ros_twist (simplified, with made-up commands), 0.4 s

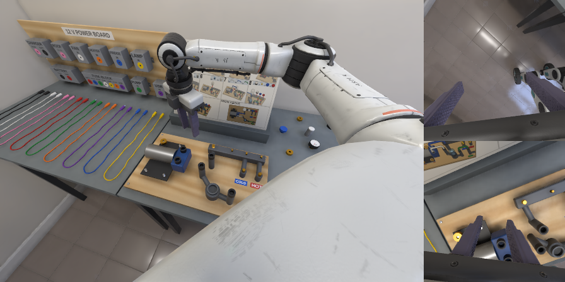R 503 -199 129, 2 -6 -100, -99 -17 -1, 48. L 330 431 270, 0 0 -100, 0 -100 0, 128. Base. Head -34 49. Camera 135 -43 513, 54 -37 -76, -56 -83 0

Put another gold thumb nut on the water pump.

right_twist: {linear: {x: -0.171, y: -0.240, z: 0.022}, angular: {x: -0.13, y: -0.05, z: 0.71}}
right_gripper: {position: 0.048}
left_twist: {linear: {x: 0.000, y: 0.000, z: 0.000}, angular: {x: 0.00, y: 0.00, z: 0.00}}
left_gripper: {position: 0.128}
cmd_vel: {linear: {x: 0.000, y: 0.000}, angular: {z: 0.000}}
head: {pan: 0.00, tilt: 0.00}
